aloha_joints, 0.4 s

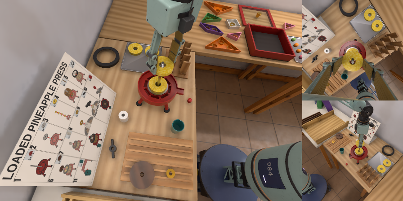R joints 24 30 99 0 52 21, 713 -305 258, -2 1 -100, -71 -71 0, 84. Torso joints 146. Base. Camera 746 74 680, -2 -45 -89, -99 -12 8
[0.422, 0.518, 1.733, 0.003, 0.909, 0.364, 0.48, 0.146, 0.000, 0.000, 0.000]

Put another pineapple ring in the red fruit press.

[0.421, 0.587, 1.798, 0.003, 0.769, 0.364, 0.43, 0.146, 0.000, 0.000, 0.000]
